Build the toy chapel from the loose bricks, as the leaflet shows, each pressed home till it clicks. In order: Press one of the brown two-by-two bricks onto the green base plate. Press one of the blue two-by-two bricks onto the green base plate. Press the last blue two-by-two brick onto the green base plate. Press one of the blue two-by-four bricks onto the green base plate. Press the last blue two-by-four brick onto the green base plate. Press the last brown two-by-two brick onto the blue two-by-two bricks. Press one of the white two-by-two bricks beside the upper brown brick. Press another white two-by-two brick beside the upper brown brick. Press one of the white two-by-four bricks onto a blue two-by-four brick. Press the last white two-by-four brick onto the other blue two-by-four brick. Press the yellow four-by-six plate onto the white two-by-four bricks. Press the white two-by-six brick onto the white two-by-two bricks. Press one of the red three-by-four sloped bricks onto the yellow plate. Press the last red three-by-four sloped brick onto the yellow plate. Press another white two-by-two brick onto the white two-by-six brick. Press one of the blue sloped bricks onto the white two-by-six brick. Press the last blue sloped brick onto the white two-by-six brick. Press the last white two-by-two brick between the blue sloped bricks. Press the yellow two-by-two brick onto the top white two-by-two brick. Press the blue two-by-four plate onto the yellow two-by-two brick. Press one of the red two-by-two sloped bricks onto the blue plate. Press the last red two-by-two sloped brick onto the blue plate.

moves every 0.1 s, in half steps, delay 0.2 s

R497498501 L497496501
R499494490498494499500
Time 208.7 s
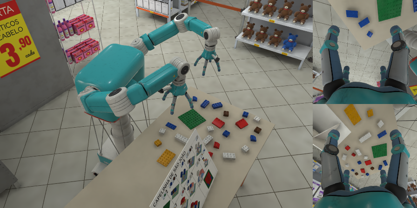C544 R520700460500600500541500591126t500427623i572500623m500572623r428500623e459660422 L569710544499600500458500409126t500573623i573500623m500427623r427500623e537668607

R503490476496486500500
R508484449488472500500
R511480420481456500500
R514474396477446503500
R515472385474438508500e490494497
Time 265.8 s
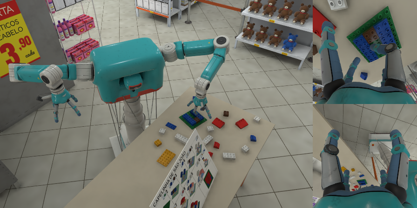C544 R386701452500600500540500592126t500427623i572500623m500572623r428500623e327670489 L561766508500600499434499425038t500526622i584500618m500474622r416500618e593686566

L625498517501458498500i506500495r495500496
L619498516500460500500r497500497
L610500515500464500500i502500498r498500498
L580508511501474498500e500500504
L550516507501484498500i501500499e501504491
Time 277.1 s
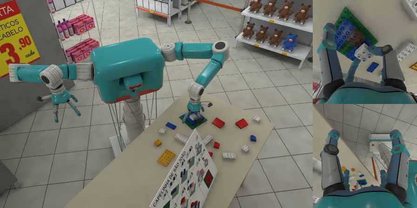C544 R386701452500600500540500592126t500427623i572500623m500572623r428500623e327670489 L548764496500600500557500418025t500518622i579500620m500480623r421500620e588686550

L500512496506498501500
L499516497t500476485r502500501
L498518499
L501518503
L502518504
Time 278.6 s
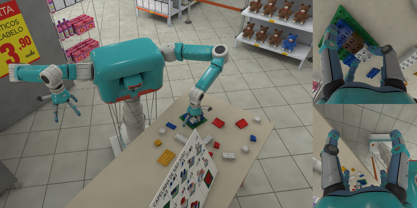C544 R386701452500600500540500592126t500427623i572500623m500572623r428500623e327670489 L548772495500600502558502418025t500518622i576500622m500480622r425500622e588690547

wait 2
L501510503t500481489m500528483
L501502503500500500500t500493497m500511496
L502498501t500501500m500500501
L502496501t500502500m500499500
L500494500t500503500m500498500
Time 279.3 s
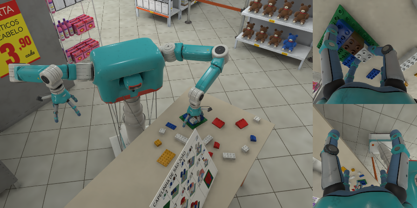C544 R386701452500600500540500592126t500427623i572500623m500572623r428500623e327670489 L548772495500600502558502418025t500519622i576500622m500480622r425500622e588690547

L500492500
L497480501
L493466500499498502500t500503500i501500499m500497500r499500499
L474464493498490503500t500505500i511500494m500496500r489500494e492482490
L448470485495480504500t500505501i513500492m500496500r488500494e483484471
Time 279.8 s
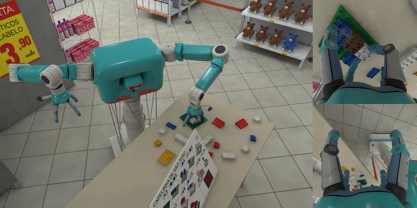C544 R386701452500600500540500592126t500427623i572500623m500572623r428500623e327670489 L548771495500600502558502418032t500522622i576500622m500477623r425500622e588689548

L416482477492470505500t500504501i514500492m500497500r488500493
L391492472490464508500i511500492r489500492
L380496467489460510500i508500494r491500493
L378498466488458509500i505500496m500499500r493500494
L383502469489458507500i503500497r496500496e436508420
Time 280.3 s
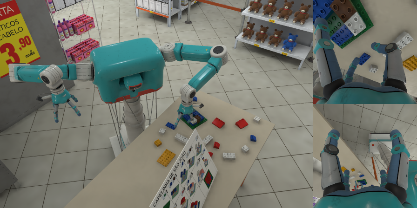C544 R386701452500600500540500592126t500427623i572500623m500572623r428500623e327670489 L531765490496600497573501432042t500528623i591500613m500472623r412500615e583687539

L395506472490462505500e434504427
Re500502500 L424516480491472504500r498500499e448514447
L452526490493482503500
L477516495i502500498
L494504499i502500498
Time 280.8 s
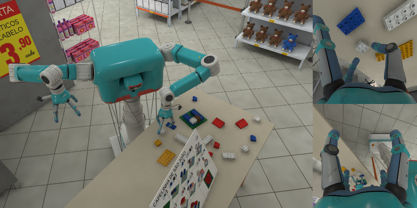C544 R386701452500600500540500592126t500427623i572500623m500572623r428500623e327670489 L503767482494599486592500460043t500528623i593500611m500472623r404500608e568690519

Li502500498
Li502500498
Li502500498
L499498502
L498504503
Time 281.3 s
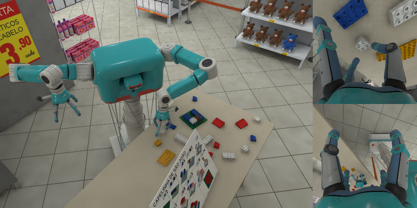C544 R386701452500600500540500592126t500427623i572500623m500572623r428500623e327670489 L500769481493598484593500463043t500528623i591500613m500472623r404500608e566692517

L498514503i504500497
L500522504500502500500
L501528503
L499528502i503500497
L499522502i503500497
L499514502t500495500m500504500
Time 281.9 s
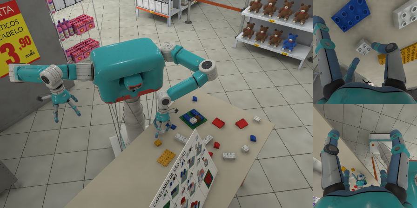C544 R386701452500600500540500592126t500427623i572500623m500572623r428500623e327670489 L500774481493598484593500462043t500528623i593500611m500472623r404500608e566695516

L500508500
Lt500495500m500504500
L500500500t500495500m500504500
Lt500495500m500504500
Lt500495500m500504500
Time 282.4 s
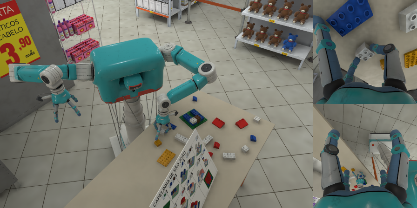C544 R386701452500600500540500592126t500427623i572500623m500572623r428500623e327670489 L500778481493598484593500462035t500524623i593500612m500475623r404500608e565698516

L501486503m500504500
L504472505t500491495i502500498m500514494r501500501
L520450510500506500500t500481489i500500499m500528484r504500503
L545426518500514500500t500474482i497500502m500536473r506500505e540442545
L576424529500520500500t500475484i496500503m500535475
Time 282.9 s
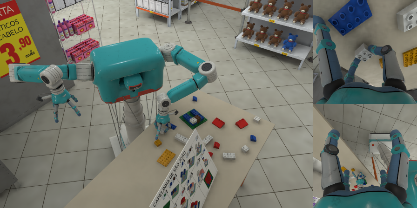C544 R386701452500600500540500592126t500427623i572500623m500572623r428500623e327670489 L500776481493598484593500462028t500519623i593500612m500478623r404500609e566697516

L600446539500526500500i497500502m500536475r505500504
L616470544501530498500i498500501r505500504
L621490547501532498500r506500504
L621498547501532498500i501500499r506500504e555492617
L619498546500532500500e540488615
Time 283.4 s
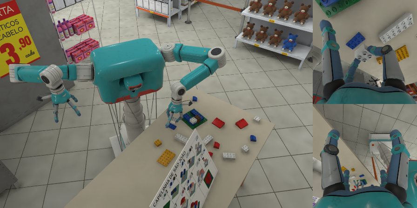C544 R386701452500600500540500592126t500427623i572500623m500572623r428500623e327670489 L521762489490598485584500445025t500518622i584500618m500479622r411500615e582686537

L618498545500532500500i503500498r504500503
L611498544501530498500
L590500536501526498500
L561502523501518498500r498500499
L532506512501510498500
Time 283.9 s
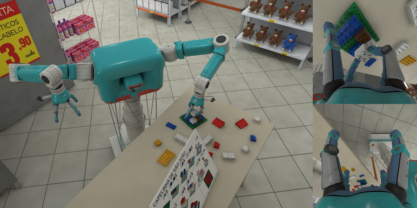C544 R386701452500600500540500592126t500427623i572500623m500572623r428500623e327670489 L552762502487598488565500424025t500517622i581500620m500479622r417500619e592684568

L511510504
L502510501
hold
hold
hold
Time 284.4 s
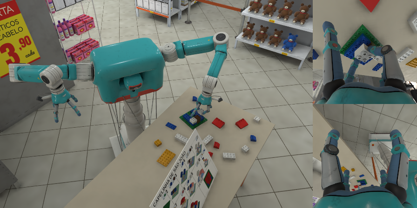C544 R386701452500600500540500592126t500427623i572500623m500572623r428500623e327670489 L561764505486599490558500419025t500517622i582500619m500479622r416500618e593685573

L500506500501500503500
L504514498
L504518498
L500516500
L497516501
L497518501
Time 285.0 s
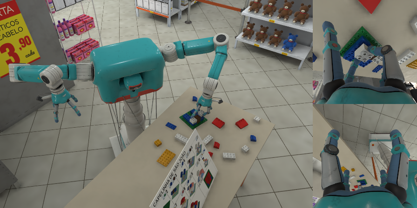C544 R386701452500600500540500592126t500427623i572500623m500572623r428500623e327670489 L562767505485598491558501419025t500517622i582500619m500479622r416500618e593686572

L498514499
L501508498
L500502500
L498500503
L498502503
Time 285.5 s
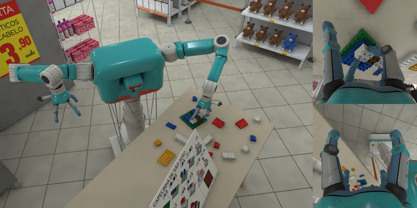C544 R386701452500600500540500592126t500427623i572500623m500572623r428500623e327670489 L561771504485598491558501419025t500517622i583500619m500479622r416500618e593688571

L501506503
L501512503
L500516504502500501500
L500518504
L500518504
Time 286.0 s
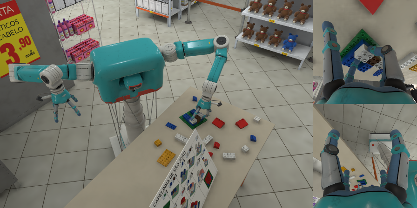C544 R386701452500600500540500592126t500427623i572500623m500572623r428500623e327670489 L561772504485598490558500419025t500517622i583500619m500479622r416500618e593688571

hold
hold
hold
L500510504t500487494i501500499m500520491
L500502504500500500500t500501500i501500500m500501500r499500500
L501498503t500501500m500499500
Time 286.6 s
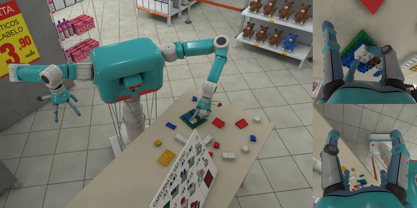C544 R386701452500600500540500592126t500427623i572500623m500572623r428500623e327670489 L561773504485598490558501419024t500517622i583500619m500479622r416500618e593689570

L502496501t500502500i501500499m500498500
L500494500m500498500
L500490500t500502500
L498476499i499500501
L500462493t500504500i500500501m500497500r499500500
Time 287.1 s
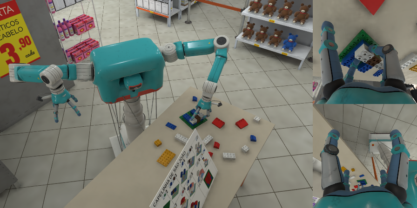C544 R386701452500600500540500592126t500427623i572500623m500572623r428500623e327670489 L561772504485598490558501419031t500521622i582500619m500476622r416500618e593689571

L502460466502496497500t500505500i507500495m500496500r494500496e493484470
L504468435504492493500t500505501i510500493r492500494
L505482398507490488500t500504501i508500494m500498501r493500494
L507494376510488487500r494500495
L508498367510486487500i508500493r494500495
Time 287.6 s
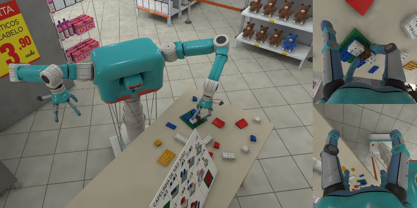C544 R386701452500600500540500592126t500427623i572500623m500572623r428500623e327670489 L562765497487599491560500420040t500526623i586500617m500473622r412500615e592686565

L507504376509488489500t500501500
L506516405506490490500r497500497
L505526442502494492500r498500498
L504520474i502500498
Li502500498
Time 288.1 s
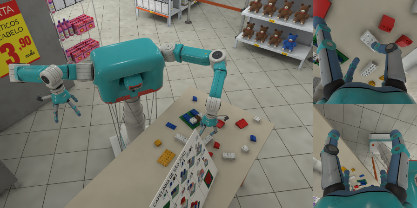C544 R386701452500600500540500592126t500427623i572500623m500572623r428500623e327670489 L564767466498600500568501427043t500528623i592500612m500472623r405500610e581692534

Lr499500499
Li502500498
L499500502i502500498
L499508502
L501518503501502498500
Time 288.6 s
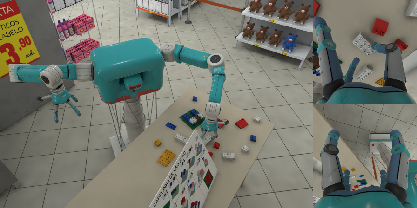C544 R386701452500600500540500592126t500427623i572500623m500572623r428500623e327670489 L565769462500600500569500428043t500529623i591500613m500472623r404500609e579694530

L501526503i504500497
L500530500500502500500
L500526500
L499518502t500496500i505500496m500505500
L499510502t500495500
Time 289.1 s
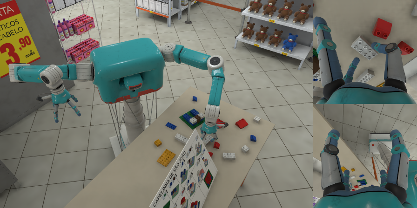C544 R386701452500600500540500592126t500427623i572500623m500572623r428500623e327670489 L565775462500600500568500427043t500529623i592500613m500472623r404500609e579697529

L499504502t500495500m500506500
Lt500495500m500506500e498498496
L499500502t500495500m500506500
Lt500495500m500506500
L501494503t500495498i501500499m500508497
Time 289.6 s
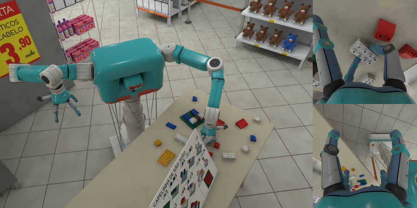C544 R386701452500600500540500592126t500427623i572500623m500572623r428500623e327670489 L565779462500600500568500427033t500524623i595500610m500477623r404500609e578699529

L501480503500502500500t500485492i499500501m500522488r504500503
L499464506500506500500t500476485i496500503m500534476r505500504
L495438520500518500500t500474483i494500505m500536472r505500504
L492422537500532500500t500474483i494500505m500537472r505500504
L489432554500548500500i495500504r505500504
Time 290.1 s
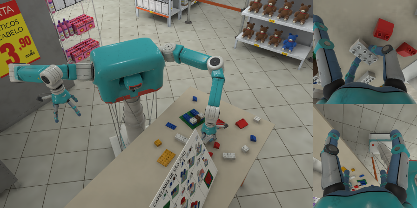C544 R386701452500600500540500592126t500427623i572500623m500572623r428500623e327669489 L565775463500600500567500425025t500520623i594500611m500481623r407500611e579696530

L486456566500560500500t500475484i495500503r506500504
L484478572502566501500r506500504
L486492573503568499500i498500501r506500504e524482554
L486498573501566498500i495500503r506500503
L484498572500568500500i494500503r506500503
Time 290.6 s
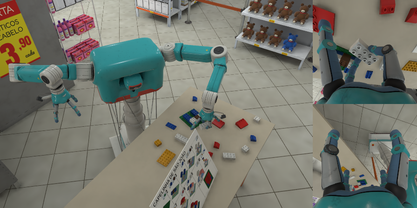C544 R386701452500600500540500592126t500427623i572500623m500572623r428500623e327669489 L562762477500600500527500404025t500519622i585500617m500481623r414500616e586688543

L484498572502568501500r506500503
L486498573502568501500i496500502r505500502
L486498573503568499500i496500502r504500502
L484498572501566498500
L485498568500562500500
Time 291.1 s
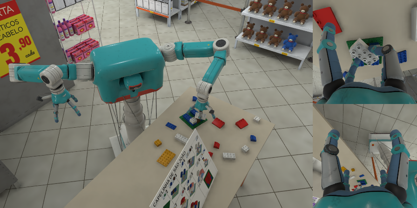C544 R386701452500600500540500592126t500427623i572500623m500572623r428500623e327670489 L558761497500600500465500406025t500519622i579500620m500481623r422500621e590685557

L486498562502556501500
L491500546502542501500
L494504529500528500500e500494519
L497508512
L500510504
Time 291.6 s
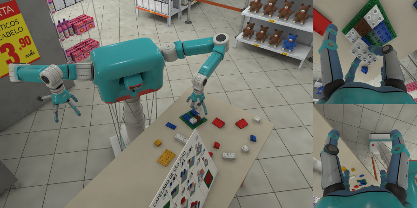C544 R386701452500600500540500592126t500427623i572500623m500572623r428500623e327670489 L554762512500600500424500435025t500519622i576500622m500481623r425500622e592684570

L499508502502500501500
hold
hold
hold
L501506503
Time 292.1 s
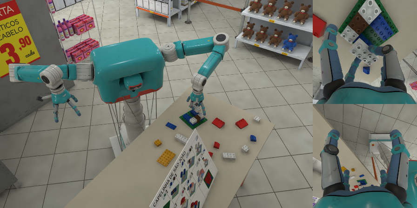C544 R386701452500600500540500592126t500427623i572500623m500572623r428500623e327670489 L553764515500600500419500442025t500519622i576500622m500481623r425500622e592684570

L501514503
L501518503
L502516501
L503518499
L501516498
L499512497
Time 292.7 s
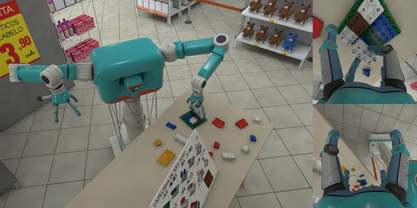C544 R386701452500600500540500592126t500427623i572500623m500572623r428500623e327670489 L554768515500600500419500442025t500519622i576500622m500481623r425500622e593686569

L498508499
L501504503
L502500504
L502504504
L499508502
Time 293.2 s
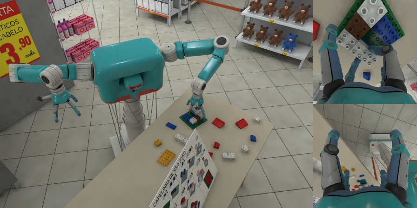C544 R386701452500600500540500592126t500427623i572500623m500572623r428500623e327670489 L554771515500600500419500442025t500519622i576500622m500481623r425500622e593687568

L499514502
L500522504503500499500
L501524505
L501526505
L501522505
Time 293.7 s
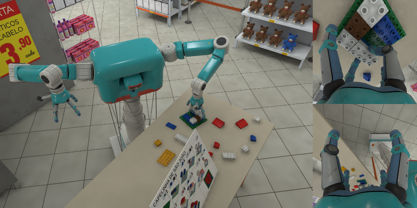C544 R386701452500600500540500592126t500427623i572500623m500572623r428500623e327670489 L554772515500600500419500442024t500518621i576500622m500480622r425500622e593688567

Li499500500m500536474
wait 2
L500510504t500487494m500521490
L501502503500500500500t500501500i501500500m500501501
L501498503t500501500m500499500
L499494502t500502500m500498500
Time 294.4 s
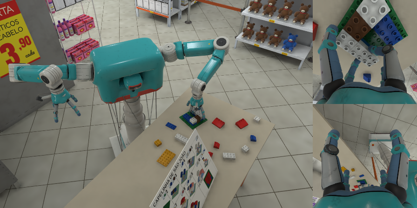C544 R386701452500600500540500592126t500427623i572500623m500572623r428500623e327670489 L554773515500600501419501442025t500519622i575500622m500481622r425500622e593689567

L499492502m500498500
L500490500
L502476501500498500500
L508460498500494500500t500503500i501500499m500496500r499500499
L531446491498482499500t500506500i510500494m500495500r490500495
